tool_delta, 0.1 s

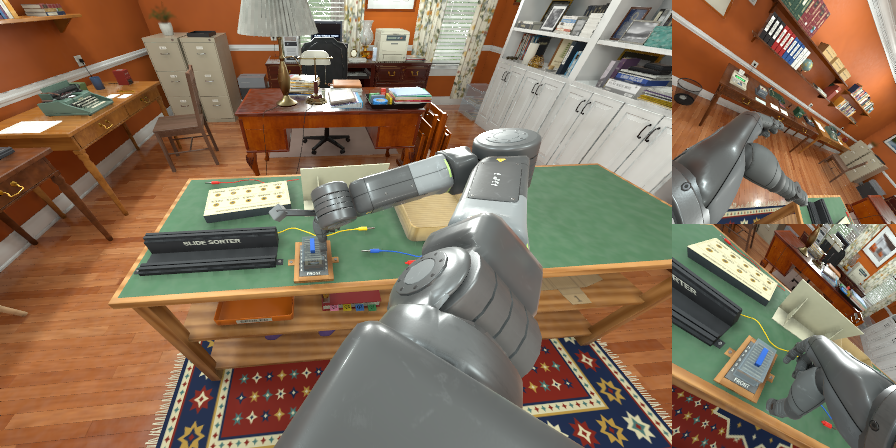R -31 464 445, -2 100 1, -10 -1 99, 41, tips 15 8 124, 15 85 125, 7 43 75, -10 40 66, -21 39 59. L -481 160 -179, -19 20 96, 98 0 20, 96, tips 15 12 123, 21 -106 124, 4 -106 125, -13 -107 122, -28 -104 102. Base. Head -55 43. Camera 634, 1 68 74, 100 -1 0

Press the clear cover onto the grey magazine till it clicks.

R499496497501500500501t500500500i500500500m500500500r500500500l501500500 L500500501500500500500 B500500500 E501500
